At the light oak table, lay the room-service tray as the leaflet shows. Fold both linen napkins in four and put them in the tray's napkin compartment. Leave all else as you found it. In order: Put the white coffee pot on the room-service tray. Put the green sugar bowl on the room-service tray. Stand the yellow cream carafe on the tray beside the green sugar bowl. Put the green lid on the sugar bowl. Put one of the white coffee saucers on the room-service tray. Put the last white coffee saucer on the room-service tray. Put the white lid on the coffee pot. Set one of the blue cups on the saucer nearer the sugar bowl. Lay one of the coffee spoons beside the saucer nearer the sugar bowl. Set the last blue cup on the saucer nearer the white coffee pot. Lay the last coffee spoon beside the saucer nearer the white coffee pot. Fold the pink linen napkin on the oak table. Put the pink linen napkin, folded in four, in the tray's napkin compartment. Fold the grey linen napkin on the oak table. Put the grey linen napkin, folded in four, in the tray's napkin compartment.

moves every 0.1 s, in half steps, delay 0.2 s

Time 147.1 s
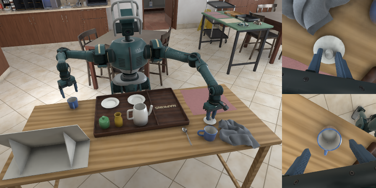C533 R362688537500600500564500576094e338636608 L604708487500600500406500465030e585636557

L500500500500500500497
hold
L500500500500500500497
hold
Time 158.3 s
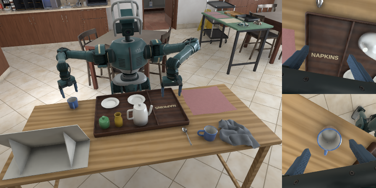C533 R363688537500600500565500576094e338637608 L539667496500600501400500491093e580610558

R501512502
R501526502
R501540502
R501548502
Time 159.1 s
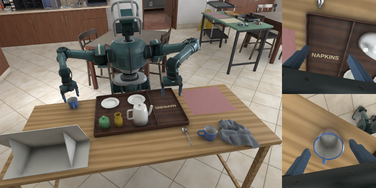C533 R363700538500600500564500576094e338635608 L539667496500600501400500492093e580610558

R500530500
R500518500
R500508500
hold
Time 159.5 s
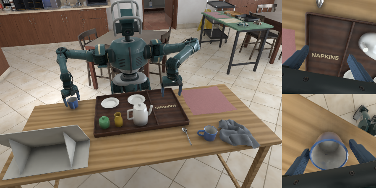C533 R363708538500600500564500576094e337636607 L539667496500600501400500492093e580610558

hold
R500500500500498500494
hold
R500500500500500500494
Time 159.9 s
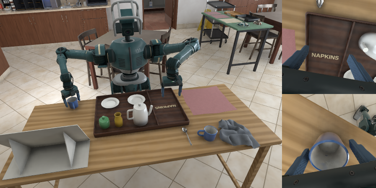C533 R363709538500600500564500577092e337635607 L539667496500600501400500492093e580610558

hold
R500500500500500500494
hold
R500500500500500500494
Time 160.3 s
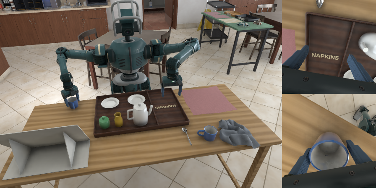C533 R363709538500600500564500577077e337635606 L539667496500600501400500492093e580610558

hold
R500500500500500500494
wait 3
R500484500500504500500
R502468499500508500500
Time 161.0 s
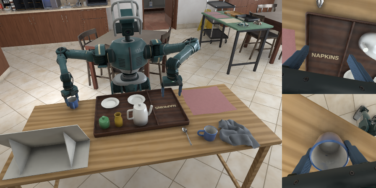C533 R363709538500600500564500577072e337635606 L539667496500600501400500492093e580610558

R504454500500512500500
R504446500500514500500
R508454499500518500500
R512468498499520498500e499510498
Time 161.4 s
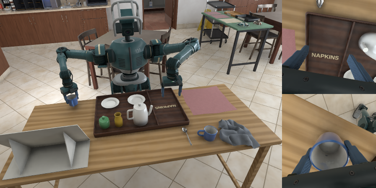C533 R363701538500600500569500572072e338635608 L539667496500600501400500492093e580610558

R516478496499524498500
R522484496500526500500
R530488495500528500500
R538490494502530499500
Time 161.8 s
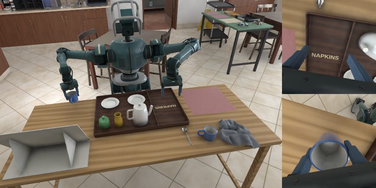C533 R366694537500600500580500560072e338637608 L539667496500600501400500492093e580610558

R545490494502532499500
R549492494500534500500
R552492495499536498500
R554492495499536498500
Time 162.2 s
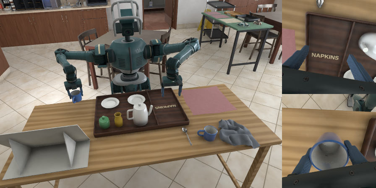C533 R374692536500600501592500540072e336636601 L539667496500600501400500492093e580610558

R555494494500536500500
R558496495500536500500
R559496497499536498500
R557496498499536498500
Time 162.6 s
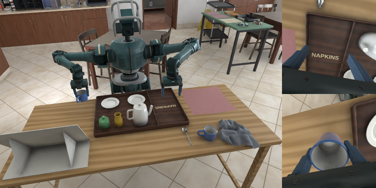C533 R386691535500600500599500514072e335636592 L539667496500600501400500492093e580610558

R551498498501534497500
R534498500502524499500
R515498501
hold
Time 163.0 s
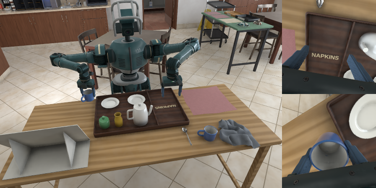C533 R398691534500600500599500489072e336637579 L539667495500600501400500492093e580610558

hold
R509502495500508500500
R519502488501516502500
R529504487503524501500
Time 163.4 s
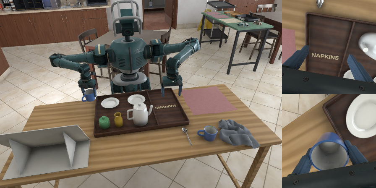C533 R399691534500600501599500486072e336637577 L539667496500600501400500492093e580610558

R536506487503530501500
R541508491503532501500
R545508494503532501500
R546510498503534501500e523500438
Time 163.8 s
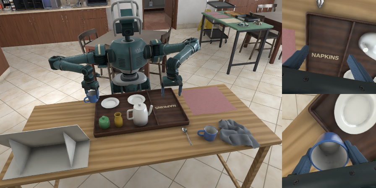C533 R405692531499600502594502467072e339638567 L539667496500600501400500492093e580610558

R547510499503534501500
R548510501503532501500
R548512508503532501500
R549514516501532502500
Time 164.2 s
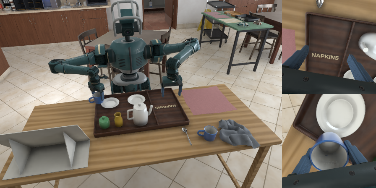C533 R415694531498600504583504445072e344638553 L539667496500600501400500492093e580610558

R549514522500530500500
R546514525500528500500
R542512527501526502500
R533510524501520502500
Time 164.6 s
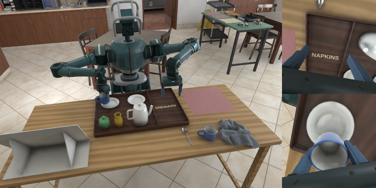C533 R426697534498600505569505427072e351640542 L539667496500600501400500492093e580610558

R523508517500514500500
R512504510
hold
hold
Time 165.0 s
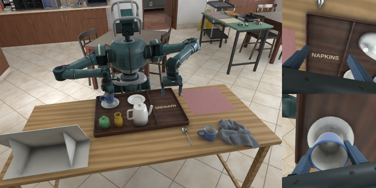C533 R432700539498600505558506419072e358642535 L539667496500600501400500492093e580610558

hold
R499502498500502500500
R501506497
R501510497498500501500
R501510497
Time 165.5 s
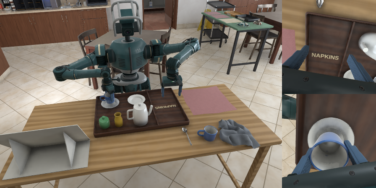C533 R432700539498600506558505418072e358643534 L539667496500600501400500492093e580610558

R502510499497500499500
R501508497e496496501
R500508500
R500506500
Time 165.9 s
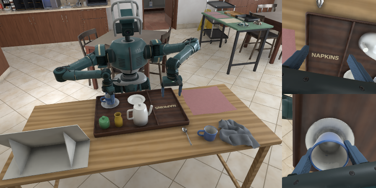C533 R433703539499600504558504418072e358644534 L539667496500600501400500492093e580610558

R500506500
R499506498
R500506500
R500504500
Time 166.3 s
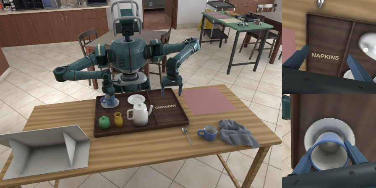C533 R433704539499600504558504418072e358644534 L539667496500600501400500492093e580610558

R500504500
R500504500
R500498500
hold
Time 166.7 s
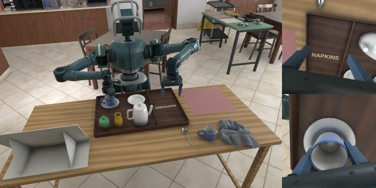C533 R433705539499600504558504418072e358644534 L539667496500600501400500492093e580610558

hold
R500500500
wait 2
R500500500500500500518
hold
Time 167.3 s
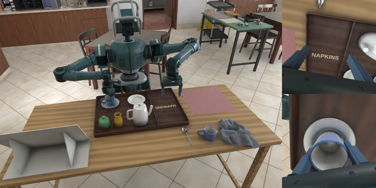C533 R433705538499600504558504418072e358644534 L539667496500600501400500492093e580610558

hold
hold
hold
hold
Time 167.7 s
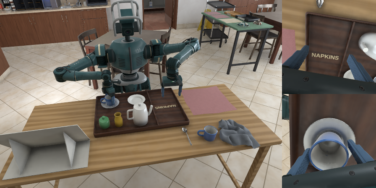C533 R433705538499600504558504418090e358644534 L539667496500600501400500492093e580610558

R501486502
R501470502503500501500
R500456500
R499450498503500501500
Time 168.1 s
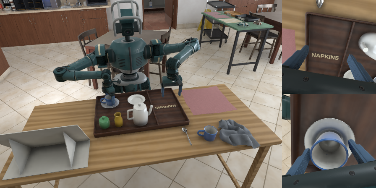C533 R433703539499600504558504418090e358644534 L539667496500600501400500492093e580610558

R501452497503500501500
R500458494503500501496
R491466482500502500500
R479474467497504499494
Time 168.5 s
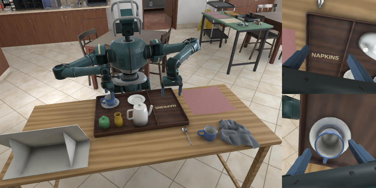C533 R433693538498600506558506418090e359639534 L539667496500600501400500492093e580610558

R465478447495508498500
R452480429493510498494
R443482417493512498500
R437486413493512498494
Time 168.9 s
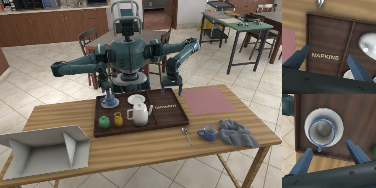C533 R427687529499600504554504416076e355637538 L539667496500600501400500492093e580610558

R437492417496512500500
R437496425498512501494
R438498432498512501500
R438500433498512501494e492496514
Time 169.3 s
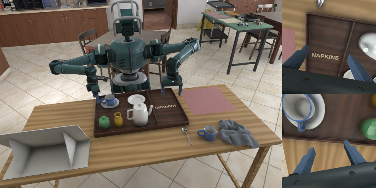C533 R414685511500600501546500411064e348637546 L539667496500600501400500492093e580610558

R435502435498514501500e494496513
R433504436498514501494e497500508
R432506438500514500500e501500502
R432506438500514500494
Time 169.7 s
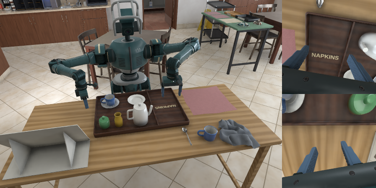C533 R400685497500600500537500407052e346636549 L539667496500600501400500492093e580610558

R432508440498514501500
R435510441498512501494
R438510442500512500500
R441512445500512500494
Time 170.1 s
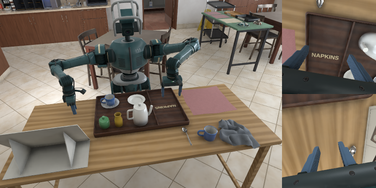C533 R385686484500600500528500404040e347637549 L539667496500600501400500492093e580610558

R445512450498510501500
R450514453498508501500
R457520454498508501500
R460528457500508500500
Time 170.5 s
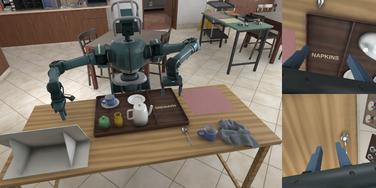C533 R372689472500600500520500402032e349637545 L539667496500600501400500492093e580610558

R464536460501506502500
R467542463499506503497
R473544468498504501497
R477540472500504500500
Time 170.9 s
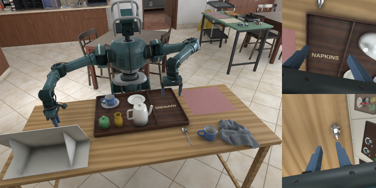C533 R364695463500600500515500401032e354639539 L539667496500600501400500492093e580610558

R483532479
R488524485498502501500
R493512494
hold
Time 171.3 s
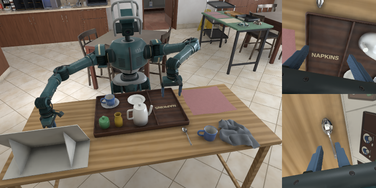C533 R359703458500600500512500401029e359642533 L539667495500600501400500492093e580610558

hold
R502500499
hold
hold
R501500497
